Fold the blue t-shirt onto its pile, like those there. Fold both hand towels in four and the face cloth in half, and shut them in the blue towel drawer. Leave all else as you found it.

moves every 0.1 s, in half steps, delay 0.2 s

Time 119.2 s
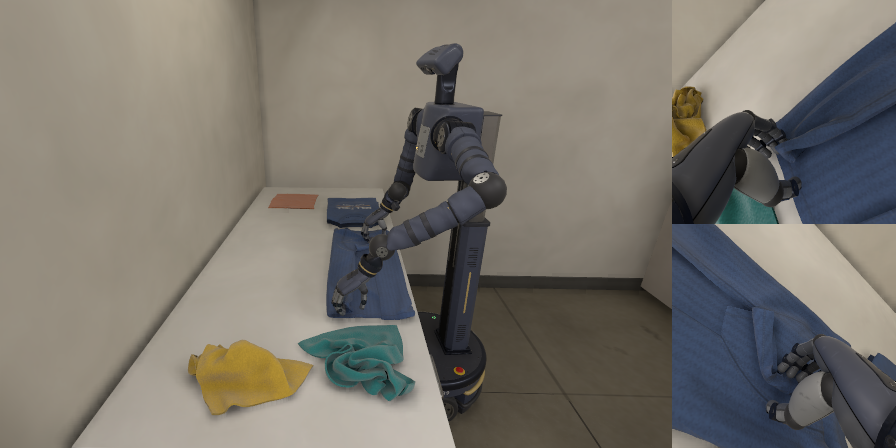C522 R545662609515599500401515504040t515519625i521574625m504574625r488575622l472577609e581631685 L515663489514599500599486496040t515481624i521426625m504426625r487425621l473423609e599567482

R519482508501500496500 L526480505
R496466520501502494500 L504462511
R483458525 L493452513
R482460527499500496500e478496510 L493452515
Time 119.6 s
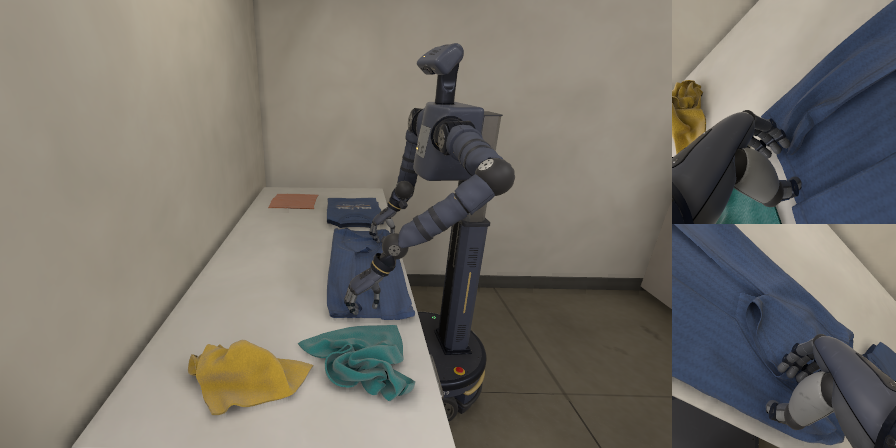C522 R551659610518598500402518504040t515519625i521574625m504574625r488575622l472577609e583631685 L522660490513599500599487496040t515481624i521426625m504426625r487425621l473423609e600557481

R476470528498496498500e476492520 L495464515500502500500
R468482530500494502500e478490528 L495478517500506500500
R463488533502492502500 L495484517500508500500
R462488535502492502500 L493486517500508502500
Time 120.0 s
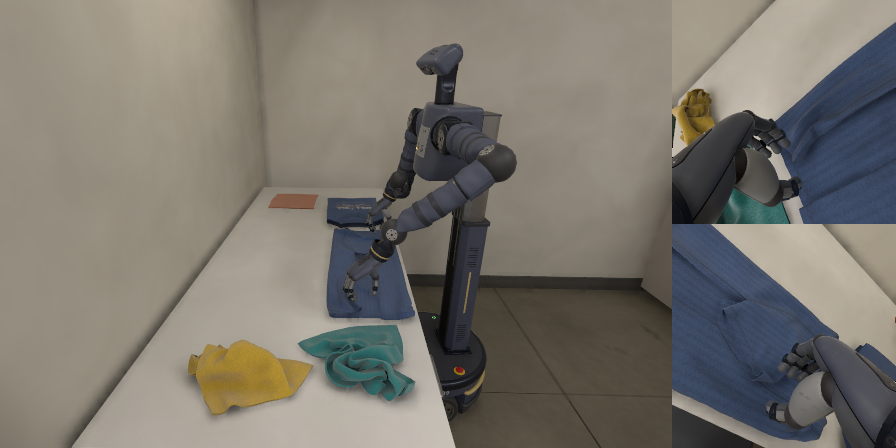C522 R546652616520598499402520503040t515519625i521574625m504574625r488575622l472577609e579629689 L521652493514599499599486495040t515481624i521426625m504426625r487425621l473423609e600551480

R462488535499494504500 L493486517502506502500
R463488533499494504500 L495486517502506502500
R463488533499494504500 L495486517500508502500
R463488533499492504500 L495486517500508500500
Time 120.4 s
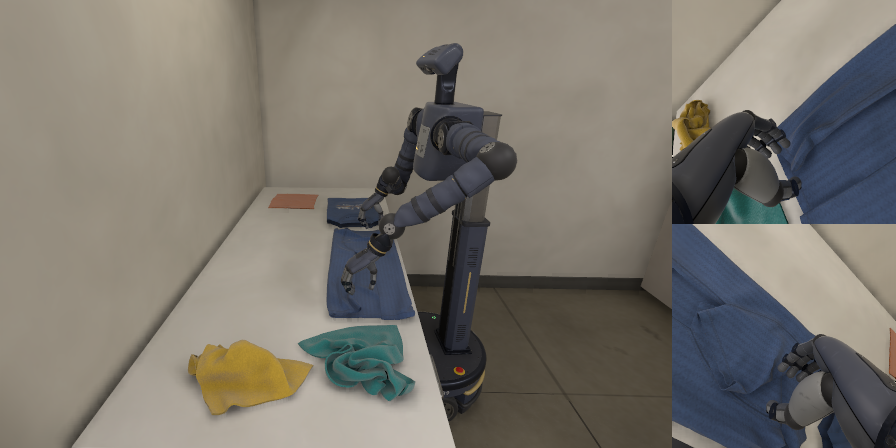C522 R538649623518598500402518498040t515519625i521574625m504574625r488575622l472577609e575627696 L519649497512599499599487490040t515481624i521426625m504426625r487425621l473423609e599550480

R462488535499492504500 L495486517500506500500
R462488535499494504500 L493486517502506502500
R462488535499494504500 L493486517502508502500
R463488533500494502500 L495484517500508502500
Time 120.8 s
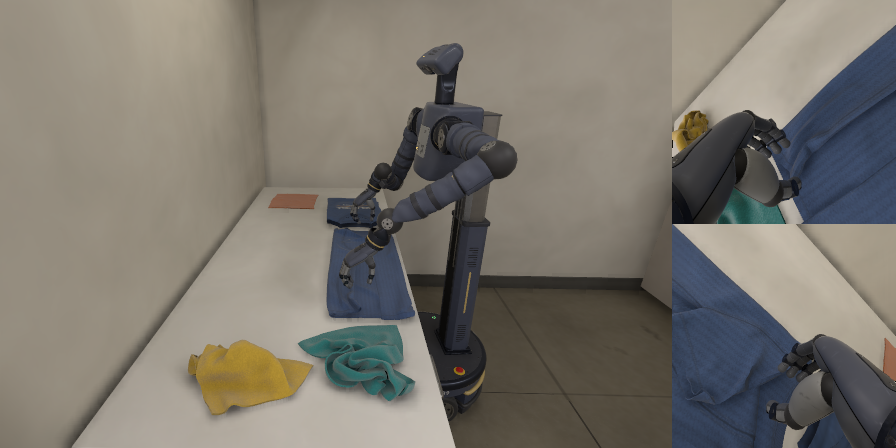C522 R530647630515599501401515492040t515519625i521574625m504574625r488575622l472577609e572624704 L518646500512599498598488484040t515481624i521426625m504426625r487425621l473423609e599549480

R463488533500492502500 L495486517500506502500
R462488535501492504500e484476538 L495486515500506500500
R462488535501494504500e484476538 L495486517500508500500
R463488533499494504500 L495486517502508502500
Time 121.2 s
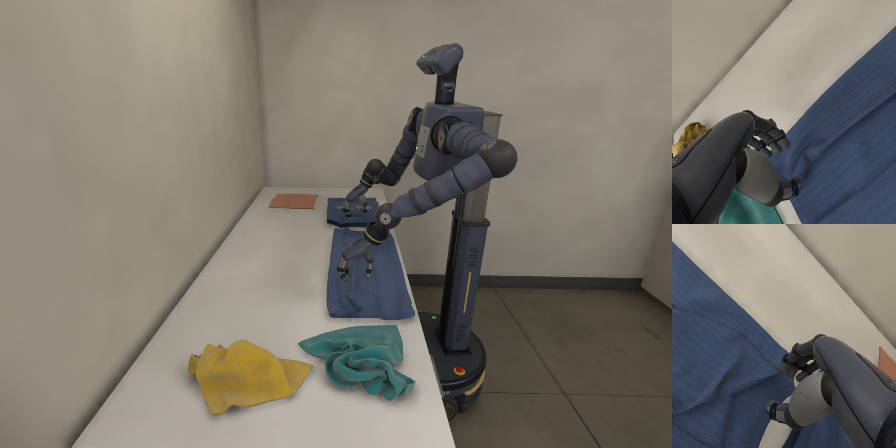C522 R522644638513599502402513487040t515519625i521574625m504574625r488575622l472577609e569619712 L517643504510599498597490479040t515481624i521426625m504426625r487425621l473423609e599549480

R463488533499494504500 L493486517502506502500
R462488535499494504500 L493486515500506502500
R464488536499492504500 L495486517500506500500
R467488532 L495486517500506500500
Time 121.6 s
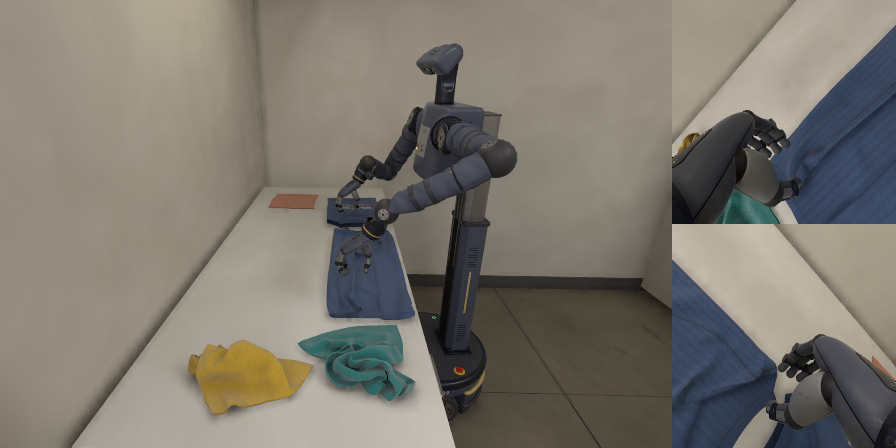C522 R514642645510599502402510483040t515519625i521574625m504574625r488575622l472577609e567614719 L515640507509600498596491474040t515481624i521426625m504426625r487425621l473423609e599549480

R478492520500496502500
L500498502500502500500
hold
hold
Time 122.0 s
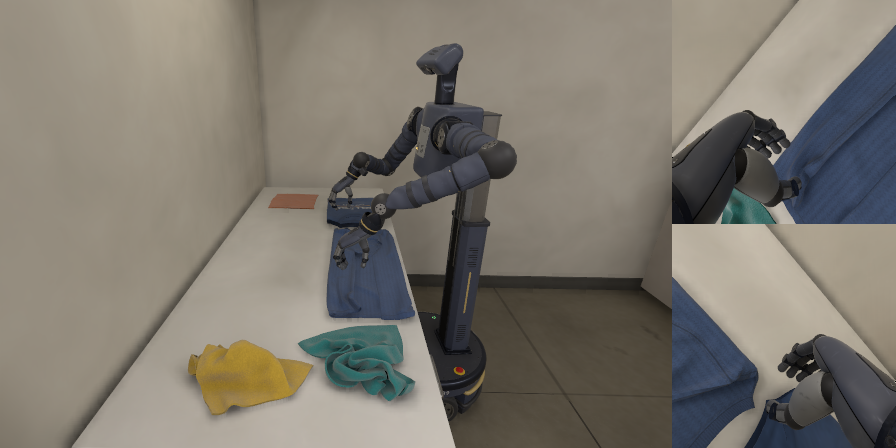C522 R508640651508600502403509478040t515519625i521574625m504574625r488575622l472577609e566611723 L514638510509600497595491471040t515481624i521426625m504426625r487425621l473423609e599550480

hold
hold
hold
R502502500
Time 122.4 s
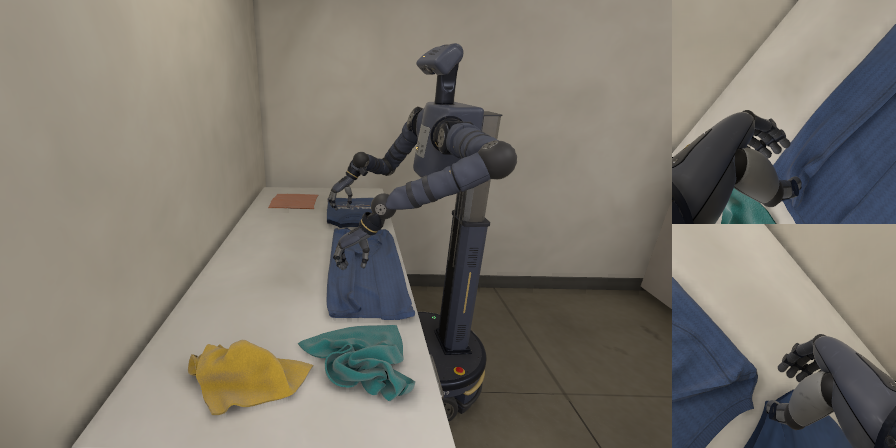C522 R508640650508600502403508478040t515519625i521574625m504574625r488575622l472577609e566611723 L514638510509600497595491470040t515481624i521426625m504426625r487425621l473423609e599549480

hold
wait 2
B500500497
B500500488
B500500474
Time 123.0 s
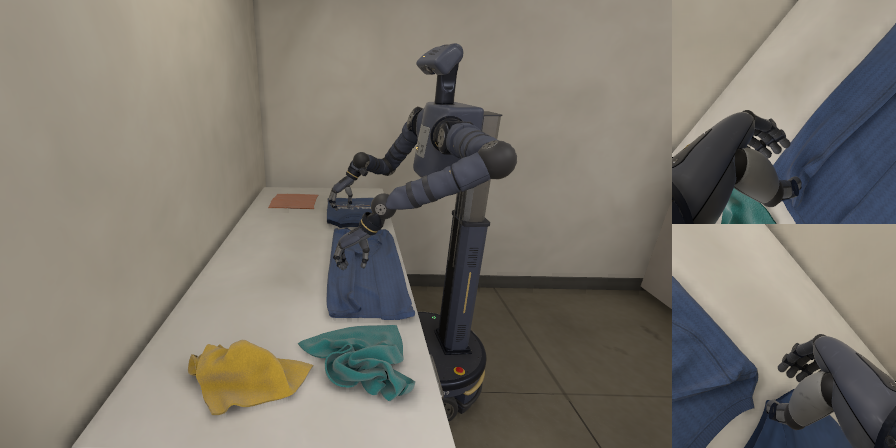C522 R508640650508600502403509478040t515519625i521574625m504574625r488575622l472577609e567611723 L514638510509600497595491470040t515481624i521426625m504426625r487425621l473423609e599549480

L499500504 B500500460
B500500449
R500500504 L498498504 B500500439
R500500502500502500500 L498498502 B500500432
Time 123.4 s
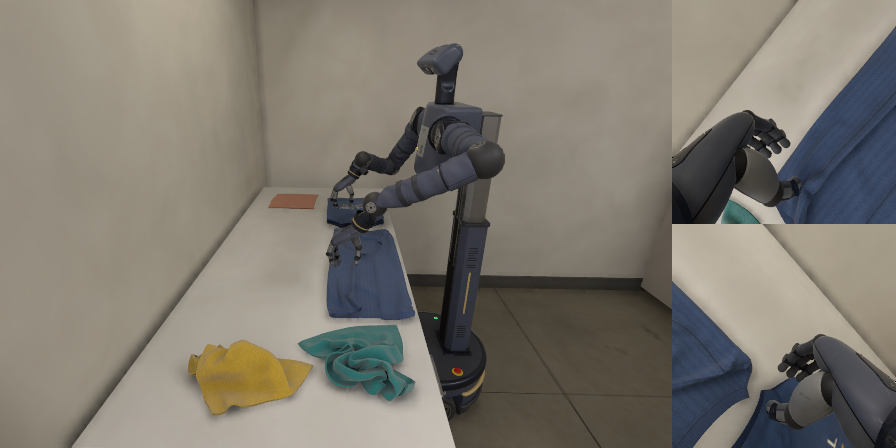C522 R511640660508600502401509487040t515519625i521574625m504574625r488575622l472577609e578611727 L505638519508600497592491462040t515481624i521426625m504426625r487425621l473423609e584550483

R502500502 B500500427
B500500424
B500500424
B500500426
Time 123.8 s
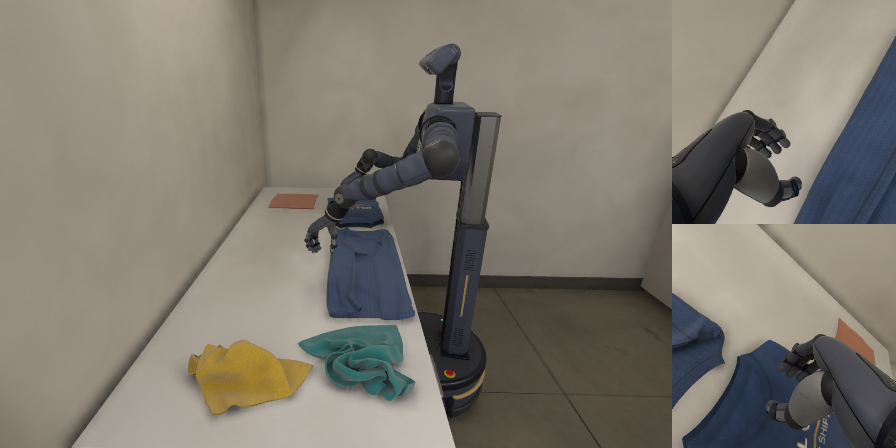C522 R522640680509600500401509509040t515519625i521574625m504574625r488575622l472577609e602611733 L486638544508600495582491444040t515481624i521426625m504426625r487425621l473423609e555550493

B500500431
B500500438
B500500449
R499500498 B500500460
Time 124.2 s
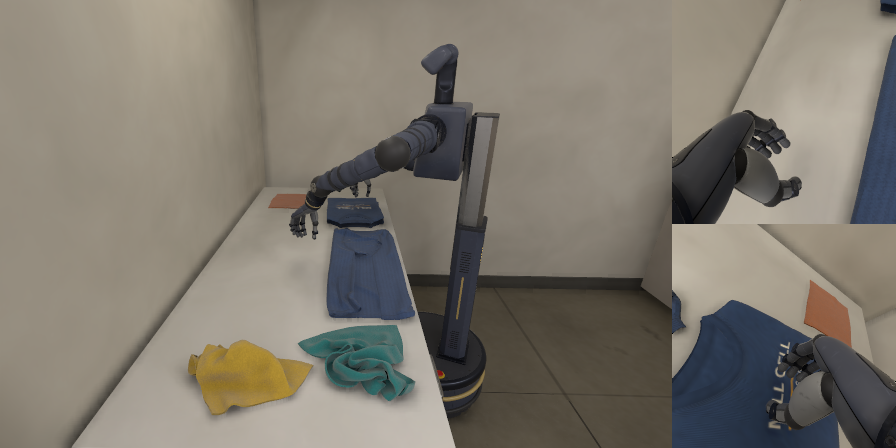C522 R537640699508600498405509530040t515519625i521574625m504574625r488575622l472577609e625611733 L473638574506600493568491428040t515481624i521426625m504426625r487425621l473423609e530550508

B500500472
L501500497 B500500485
R497498497500498500500 L500500496
hold
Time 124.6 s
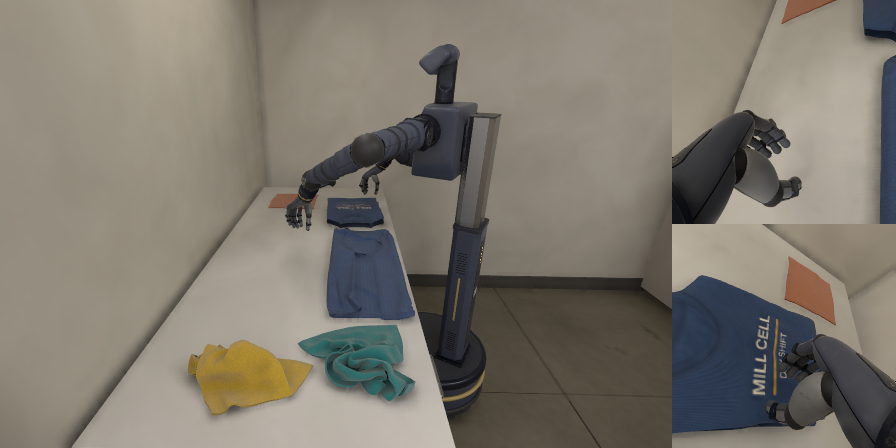C522 R546640707508600497409509540040t515519625i521574625m504574625r488575622l472577609e636611731 L469638589505600493560491421040t515481624i521426625m504426625r487425621l473423609e520550516

R499500498
hold
hold
R501500497500498500500 L502500504
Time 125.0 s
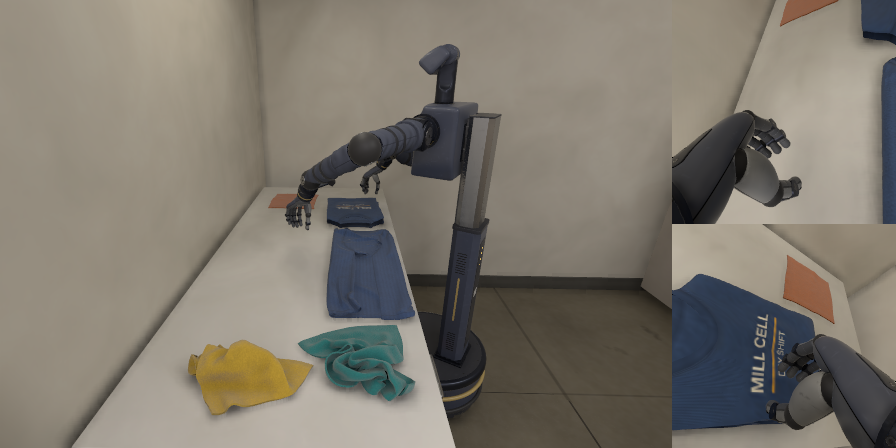C522 R545640707508600497408509539040t515519625i521574625m504574625r488575622l472577609e635611731 L469638589506600493560491420040t515481624i521426625m504426625r487425621l473423609e521550516

R503502483500486500500 L509502511500504500500
R505504467499474503500 L519504522503510501500
R504504461499468503500 L522506529503512501500
R506504460498466501500 L525506530502512499500
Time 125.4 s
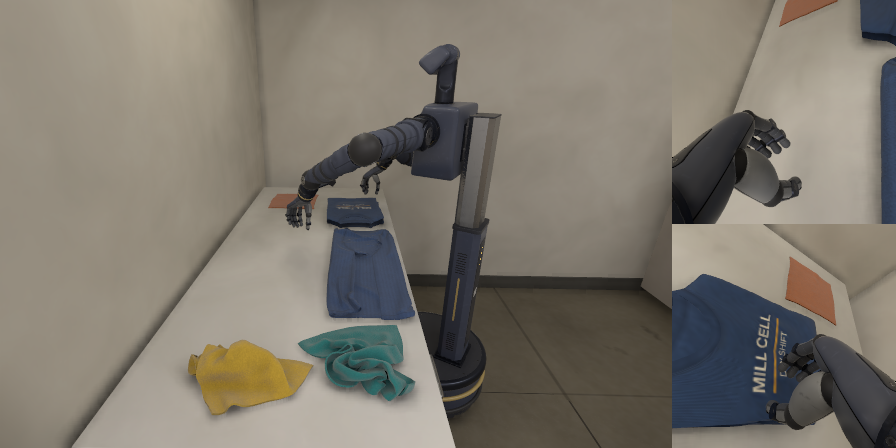C522 R546640705508600497407509535040t515519625i521574625m504574625r488575622l472577609e635611732 L469638590505600493559491420040t515481624i521426625m504426625r487425621l473423609e521550516

R504504461498466501500 L522506529500512500500
R506506460499466503500 L522506529501512502500
R506504460499466503500 L522506529503510501500
R506504460498466501500 L522506529503510501500
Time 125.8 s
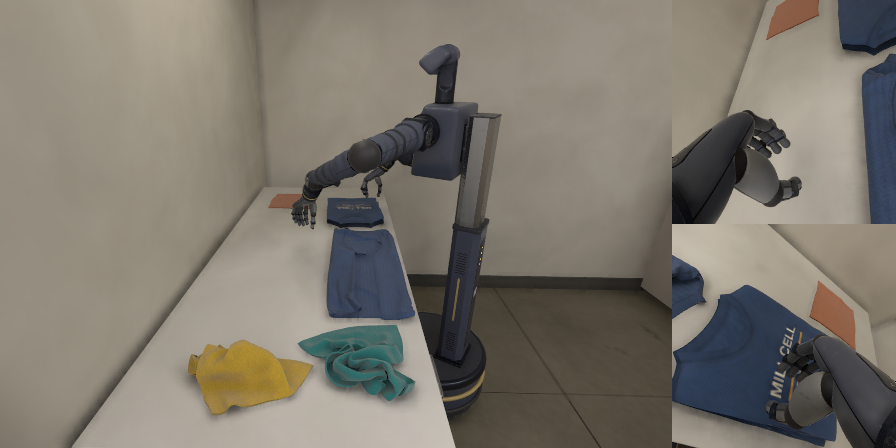C522 R547641696507600499401507508040t515519625i521574625m504574625r488575622l472577609e636610733 L475639597504600493551492414040t515481624i521426625m504426625r487425621l473423609e520557516

R506504460498468501500 L523506527503512501500
R506506460499468503500 L524506529502512499500
R504504461499466503500 L522506529502512499500
R504504461498466501500 L522508529503512501500
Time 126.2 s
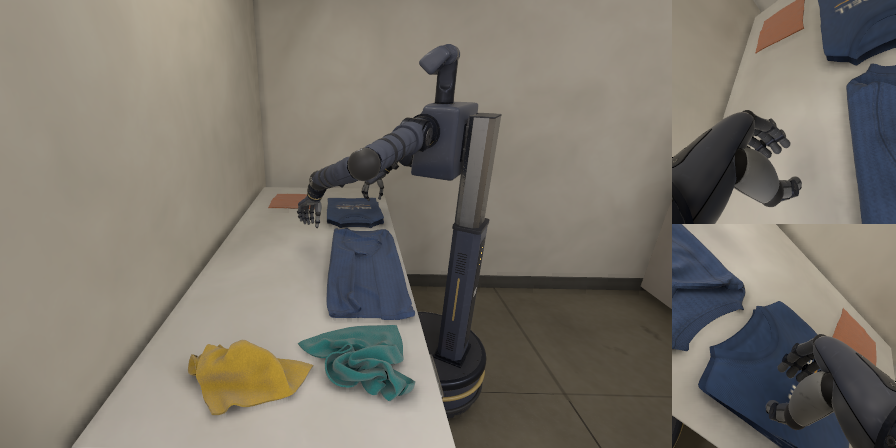C522 R548642687506600500402506483040t515519625i521574625m504574625r488575622l472577609e635610733 L480641603503600495543494410040t515481624i521426625m504426625r487425621l473423609e520563517

R506504460496468502500 L521506528501512502500
R505504458496468502500 L522506529500510500500
R506506460498466501500 L522506529502510499500
R504506461499466503500 L524506529503512501500
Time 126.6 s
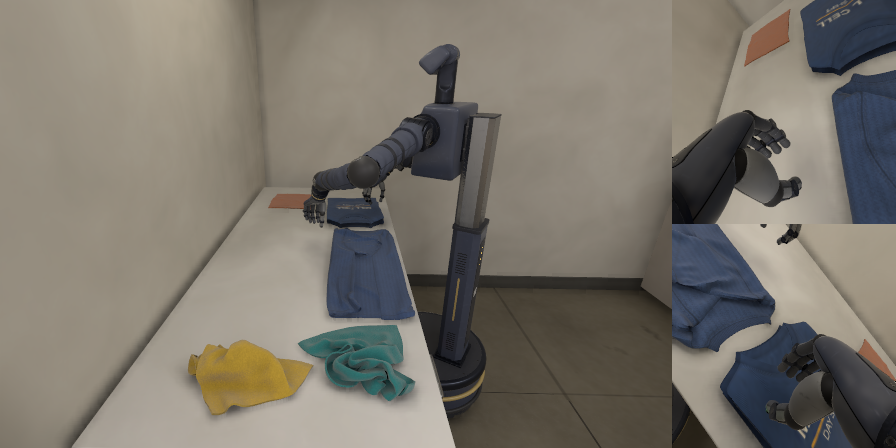C522 R549643678505600500409505460040t515519625i521574625m504574625r488575622l472577609e632609734 L484642609502600495535495407040t515481624i521426625m504426625r487425621l473423609e520570519

R504504461499468503500 L521506528503512501500
R506504460498468501500 L522506529503512501500
R506504460498466501500 L522506529503512501500
R506504460498466501500 L522506529502510499500
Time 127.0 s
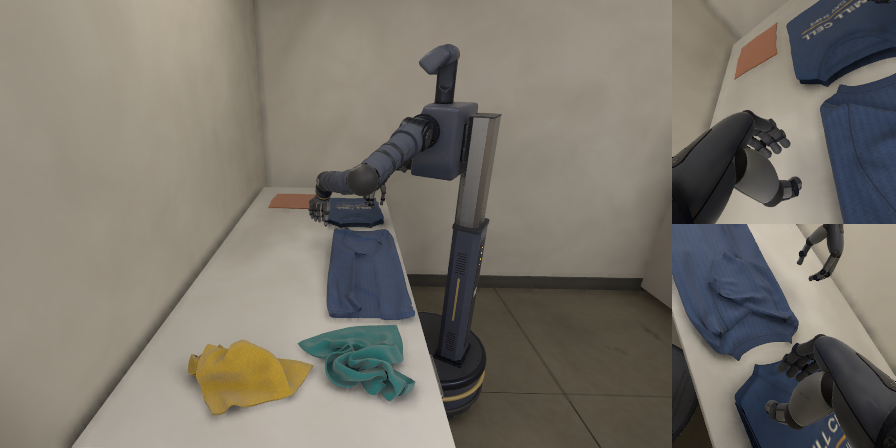C522 R550644670504600501422503438040t515519625i521574625m504574625r488575622l472577609e627610733 L489643616502600497527497404040t515481624i521426625m504426625r487425621l473423609e520576522

R506504460499466503500 L523506527500510500500
R506504460499468503500 L523508527501512502500
R506504460498468501500 L522506529503512501500
R504506461498466501500 L522506529502512499500
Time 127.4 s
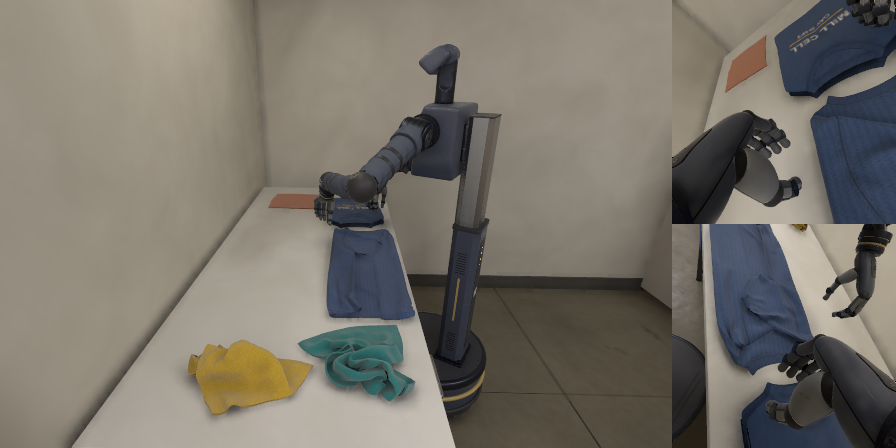C522 R551646661502600501440502420040t515519625i521574625m504574625r488575622l472577609e621610732 L494645622501600497519497402040t515481624i521426625m504426625r487425621l473423609e520582525

R506506460498466501500 L522506529502510499500
R506504460499468503500 L521506528503510501500
R506504460499468503500 L523506527503512501500
R506508460498468501500 L522510529503512501500
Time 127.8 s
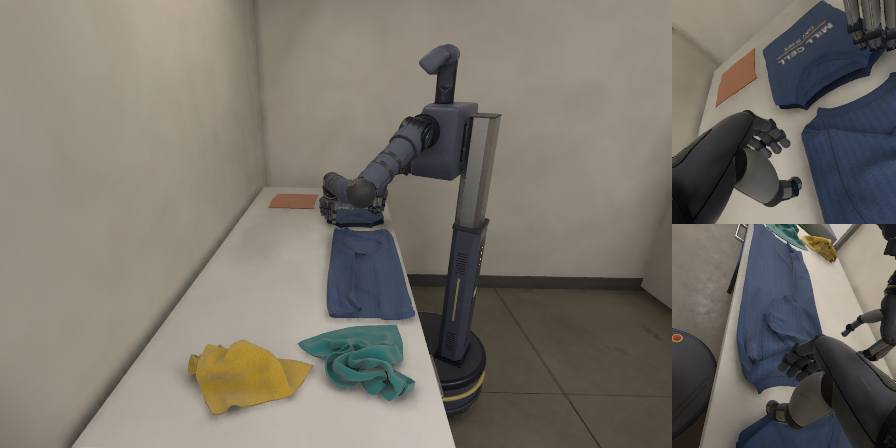C522 R552647653501600500459501409040t515519625i521574625m504574625r488575622l472577609e615611730 L498646627501600499512499401040t515481624i521426625m504426625r487425621l473423609e519586528

R507526462498470501500 L519528531500512500500
R508546465500474500500 L515548533500512500500
R511556466500476500500 L514556535500512500500
R509554467500480500500 L512554532500510500500
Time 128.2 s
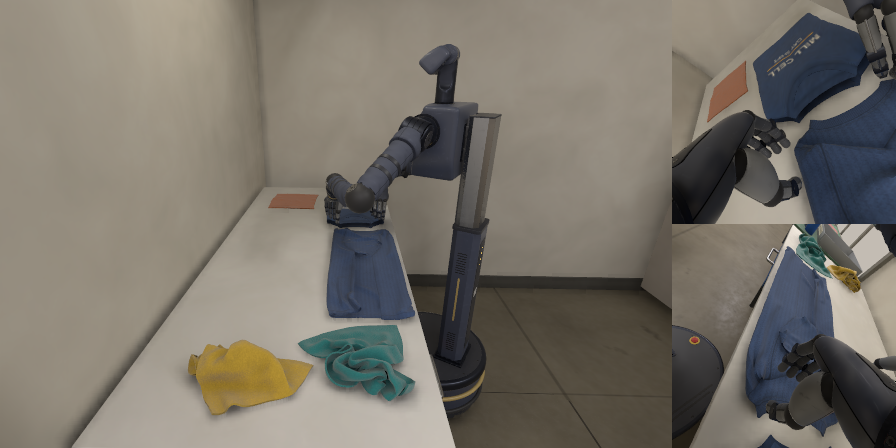C522 R554651644500600500484500401040t515519625i521574625m504574625r488575622l472577609e607613725 L503651635500600500502500400040t515481624i521426625m504426625r487425621l473423609e519595535

R506534480500488500500 L509532520
L503510507
R502500499
hold
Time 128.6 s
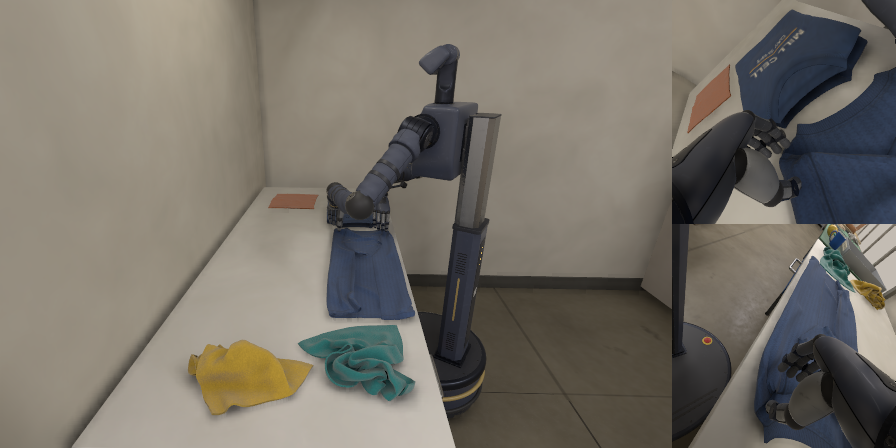C522 R555660639500600500496500400040t515519625i521574625m504574625r488575622l472577609e606615721 L505660640500600500496500400040t515481624i521426625m504426625r487425621l473423609e520600540

L500502500
R501510502 L500510500500502500500
R502520504 L501520502
R500526504 L500524504
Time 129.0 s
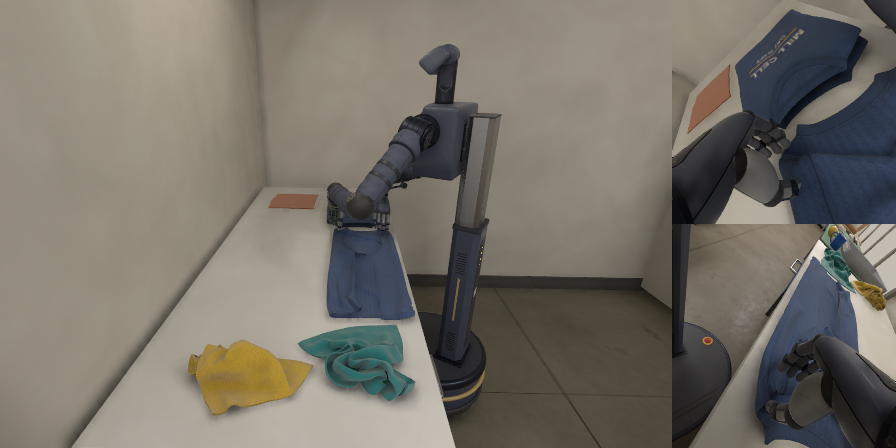C522 R555660638500600500495500400040t515519625i521574625m504574625r488575622l472577609e606615721 L505660640500600500496500400040t515481624i521426625m504426625r487425621l473423609e520601540

R501524506 L500524504
R502514504 L499514503
R501506502 L500506500
L500500500503500501500
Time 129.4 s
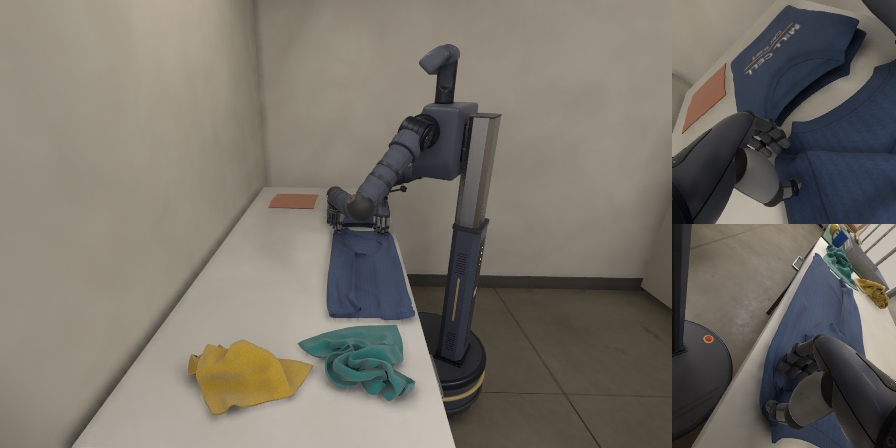C522 R555665639500600500495500400040t515519625i521574625m504574625r488575622l472577609e607616721 L505665641500600500495500400040t515481624i521426625m504426625r487425621l473423609e521603542

hold
L500500500500500500500
R500500500
hold
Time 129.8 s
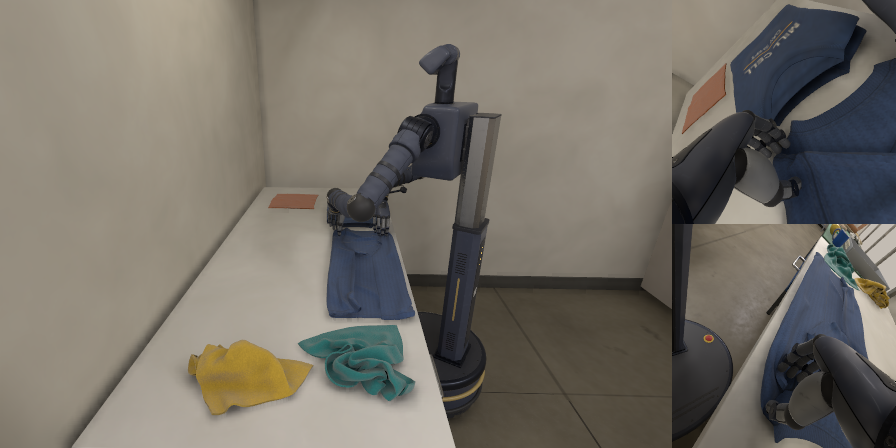C522 R555665639500600500495500400040t515519625i521574625m504574625r488575622l472577609e608616721 L505665641500600501495501400040t515481624i521426625m504426625r487425621l473423609e521603541

Lt500499501
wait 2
R497498499
hold
R500500500 Lt500500499
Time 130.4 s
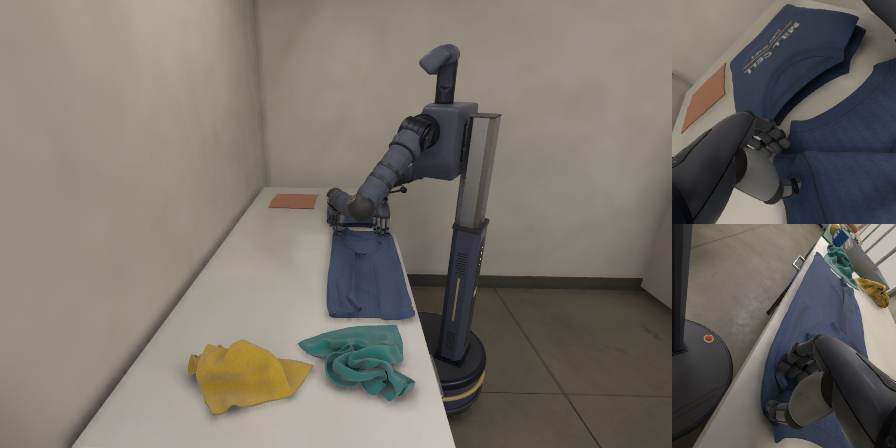C522 R555665639500600500495500400040t515519625i521574625m504574625r488575622l472577609e607616721 L505665641500600500495500400040t515480625i521426625m504426625r487425621l473423609e521603541

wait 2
R500502500
R500504500 L500504500
R500506500 L500508500
R500508500 L500508500
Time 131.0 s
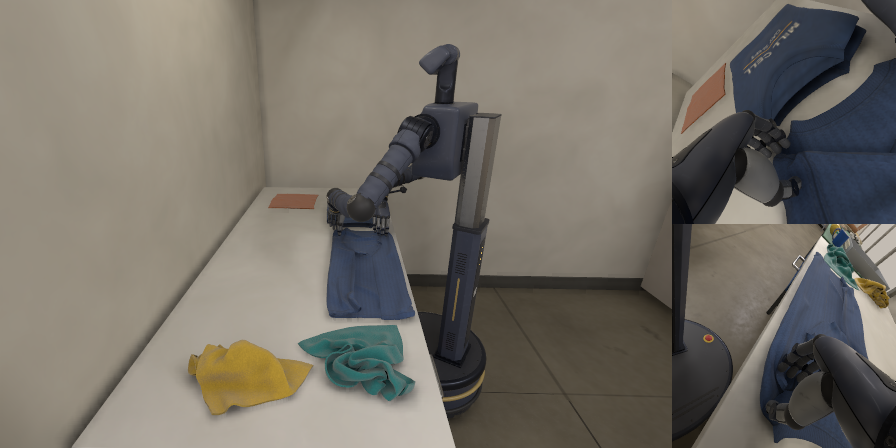C522 R555666639500600500495500400040t515519625i521574625m504574625r488575622l472577609e607616721 L505666641500600500495500400040t515481624i521426625m504426625r487425621l473423609e521603541

L500508500
L500508500
hold
Rm500501501
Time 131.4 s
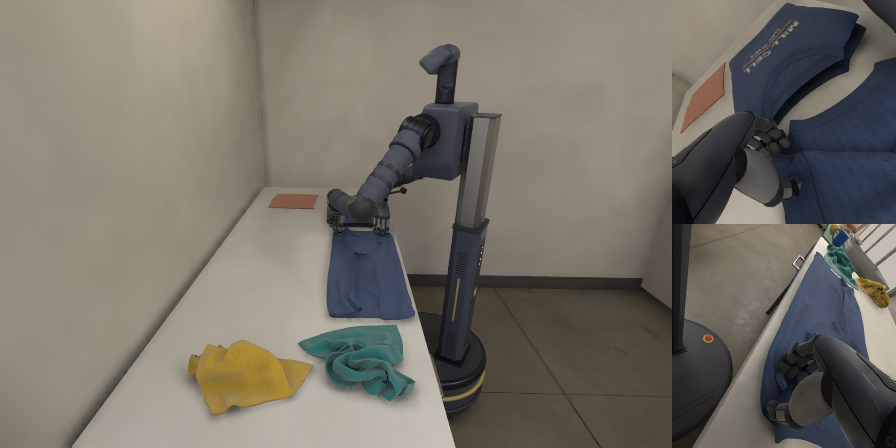C522 R555666639500600500495500400040t515519625i521574625m504574625r488575622l472577609e607616721 L505666641500600500495500400041t515481624i521426625m504426625r487425621l473423609e521603542

R501506502
L499508498
R501504502
Lt500499501
Ri501501501m500502501
Lt500498501
hold
Ri500502500
hold
Rt500505500i500493500m500495500r500494500l500494500 Lt500493499i500504500m500505500r500504500l500505500
Ri500494500
Rt500505500i500494500m500494500r500494500l500494500 L500508500i500504500m500505500r500504500l500505500
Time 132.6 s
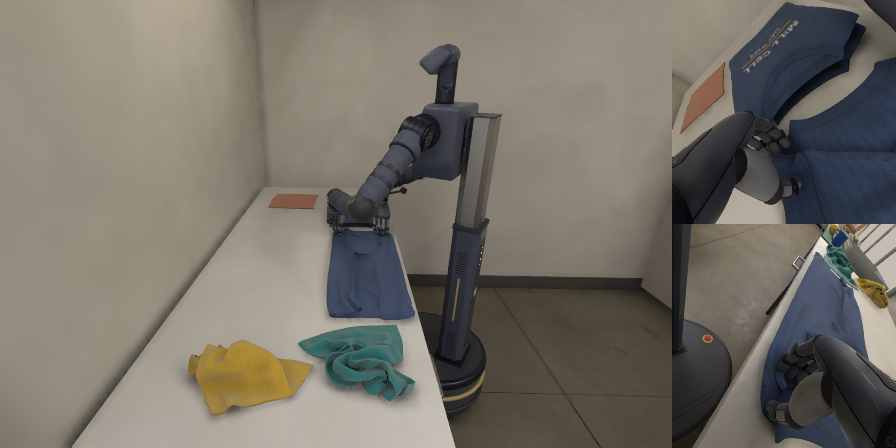C522 R555666639500600499495499400040t515519625i521574626m504574626r488575622l472577609e608616721 L505666641500600500495500400040t515481625i521426625m504426625r487425621l473423609e521603542

R499506503t500505500i500493500m500495500r500494500l500495500 Li500504500m500505500r500504500l500505500
Rt500505500i500493500m500495500r500494500l500495500 Li500504500m500505500r500504500l500505500
Rt500505500i500493500m500495500r500494500l500495500 L500508500t500496500i500504500m500505500r500504500l500505500
Rt500505500i500492499m500495500r500494500l500495500 Lt500496500i500504500m500505500r500504500l500505500
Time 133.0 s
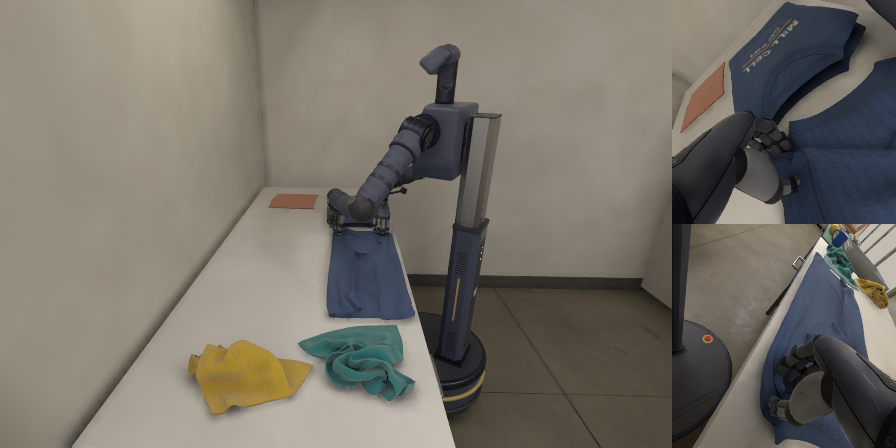C522 R555666639500600499495499400027t515526625i521567626m504567625r488567622l472569609e608616720 L505666641500600500495500400030t515477624i521431625m504433625r487431621l473430609e521603542

Rt500505500i500492499m500495500r500494500l500495500 Lt500495500i500504500m500505500r500504500l500505500
Rt500505500i500492499m500495500r500494500l500495500 L500510500t500495500i500504500m500506500r500504500l500505500
Rt500506500i500493500m500495500r500494500l500495500 Lt500494500i500504500m500506500r500504500l500505500
Rt500506500i500493500m500495500r500494500l500495500 L500508500t500497500i500505500m500506500r500504500l500505500
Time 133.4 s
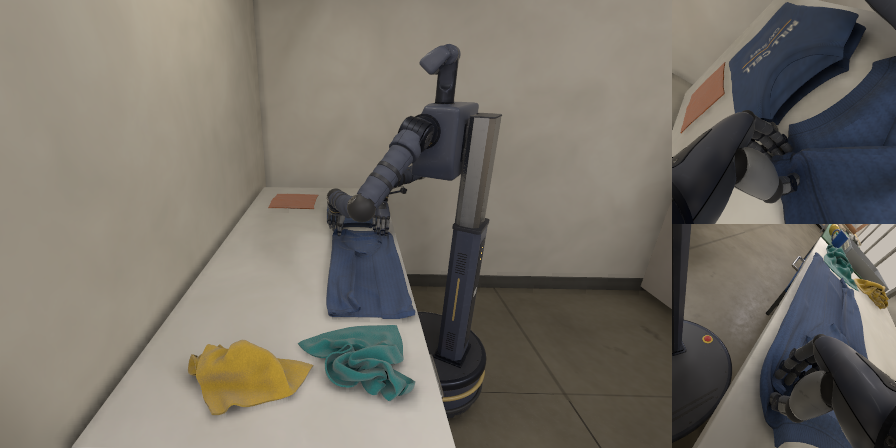C522 R555666639500600499495499400016t515531625i521561626m504561625r488559622l472562609e608616720 L505666641500600500495500400023t515475624i521436625m504439626r487436621l472436609e521603542

Rt500507499i500498499m500494500r500494499l501495500 Lt501499500i500505500m500506500r500504500l500505500
R500506504t500508499m500494499r500494499l501495500 Li500505500m500506500r500504500l500505500
Rt500508499m500494499r500494500l500495500 Li500505500m500506499r500504500l500505500
Rm500494500l500495500 Li500505500m500507499r500504500l500505500
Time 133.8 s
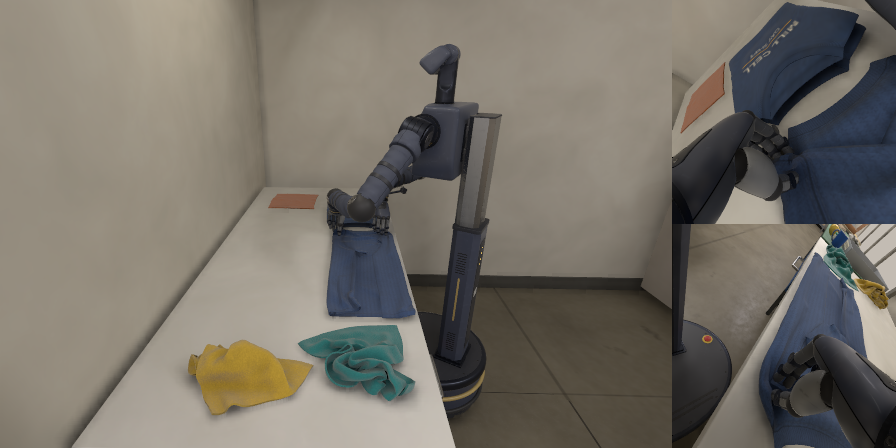C522 R555666639500600499495499400006t515536625i521557626m504555626r487552622l472556609e607616720 L505666641500600500495500400016t514474625i521441625m504446626r487441621l472443609e521603542

Rt500507500l500495500 Li500506500r500504500l500505500
Rm500494499 Li500506500r500504500l500505500
Rt501511496i499494498m501496498r500501500l500499500 Li500507499r500504500
R499508503t503529487i499485495m501490495r500500499l500499500 L501508497t500494499i500503499r500507500
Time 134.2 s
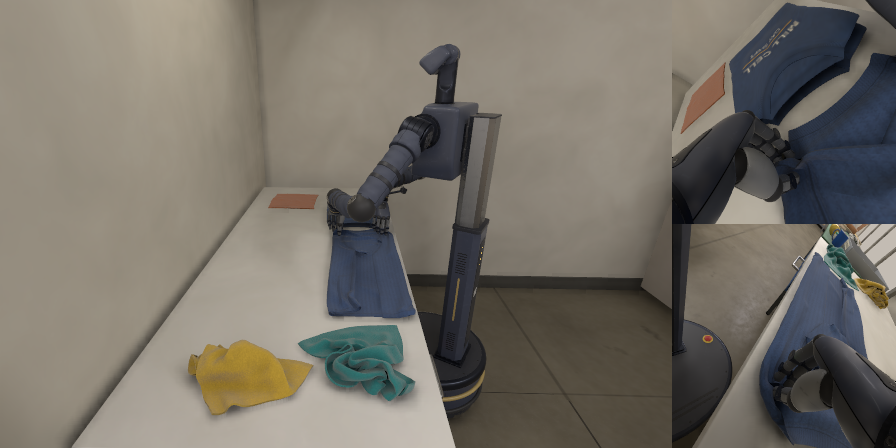C522 R555666639500600499495499400001t514539626i521558626m504552626r487547622l472551609e608616720 L505666641500600500495500400011t515474625i521446626m504451626r487445621l472448609e521603542

Rt506545475i498475489m502484492 Lt502477494i499510496m501506497
Rt507549471i498474488m502482491 Lt504461485i498517491m501511494
R500506504 Lt507453476i497522488m502514492
Rr500500501
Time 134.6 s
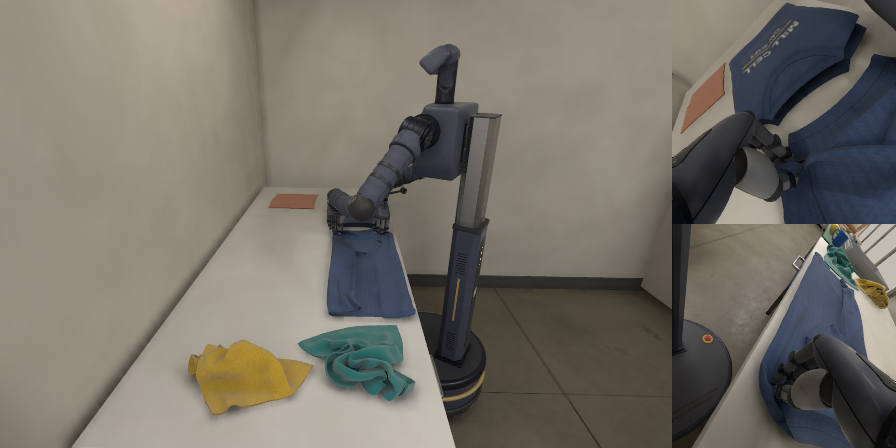C522 R555666639500600500495500400000t516542625i522555625m503551626r488547621l472549609e607616720 L505666641500600500495500400003t514471624i521453624m504452626r487453622l472452609e521603542

L500508500
Lt507456476i497525486
L499510498t507456476
hold
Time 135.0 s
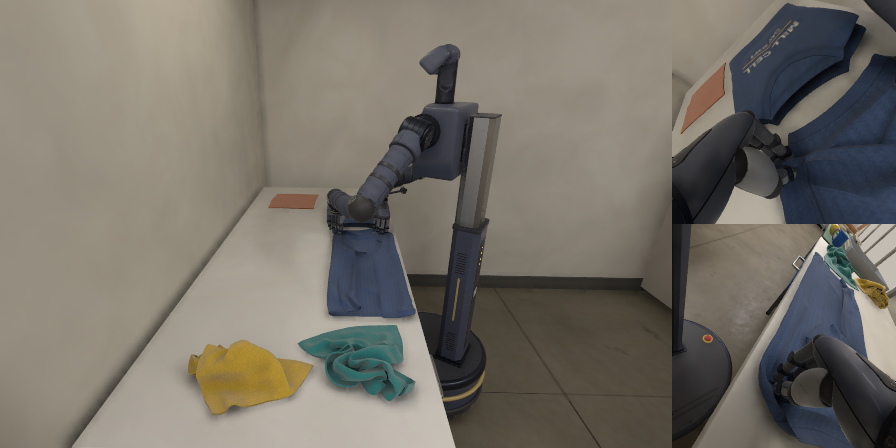C522 R555666639500600500495500400000t516543625i522556626m503550627r487547622l472549609e607616721 L505666641500600501495501400001t514467624i521451625m503452626r487453621l472452609e521603542

R499508503 L499508498t507456475
hold
Li496526485
hold
hold
R502506504 Lt507455475
hold
hold
R499506503
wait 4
R499500503 L499502498
R499494503504498498500 L499494498
